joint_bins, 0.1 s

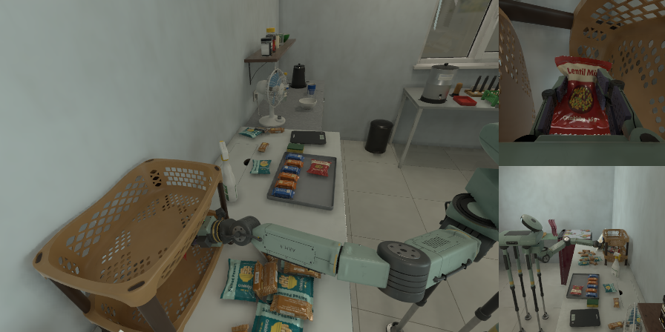R joints -47 109 106 65 97 17 52, 1069 153 1042, 94 -8 -34, -35 -6 -94, 50. Torso joints 619. Base. Camera 694 570 1627, 24 -79 -56, -97 -24 -7

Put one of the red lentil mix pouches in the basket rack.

134 123 125 116 118 133 136 105 128 128 128 128
